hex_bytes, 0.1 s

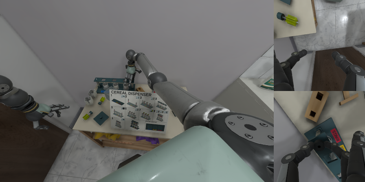R -42 562 651, 1 100 0, -50 0 -87, 21, tips 0 -21 145, 23 87 141, 0 18 146, -23 85 142. L -511 536 233, 0 100 0, -30 0 -95, 60, tips 0 40 145, 23 -103 129, 0 -38 147, -23 -102 129. Base. Head -25 48. Camera 711, 0 75 67, 100 0 0

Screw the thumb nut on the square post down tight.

7FA8067FF7F980BA5BF568008008008008008008008008008007D9813800800800800800800836800800800800800800800800800800800800800800800800800
